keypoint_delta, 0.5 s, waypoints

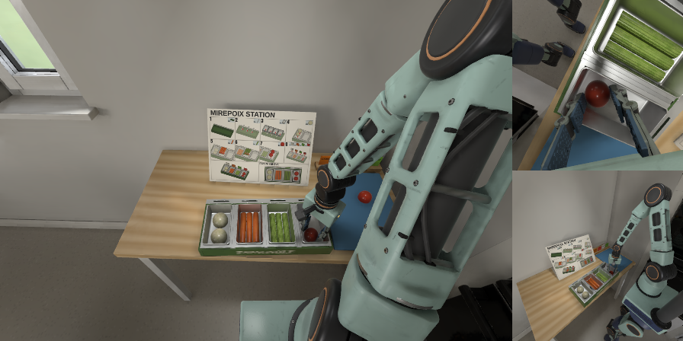R 187 664 332, 0 100 -1, -69 0 72, 46. Base. Camera 1579, 0 74 67, 100 0 0

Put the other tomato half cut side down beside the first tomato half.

R505465500503500497497500503 B500500500
